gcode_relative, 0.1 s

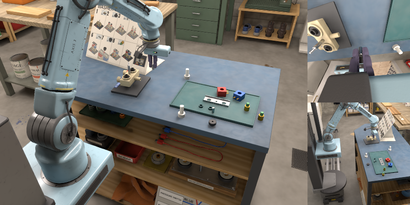R 555 -94 142, 1 0 -100, 7 -100 0, 8. Base. Camera -338 -541 675, 72 36 -59, 43 -90 -3

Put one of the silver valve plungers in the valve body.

G91 G1 X7.0 Y20.7 Z6.9 A0.0 B0.0 C0.0 S0.0
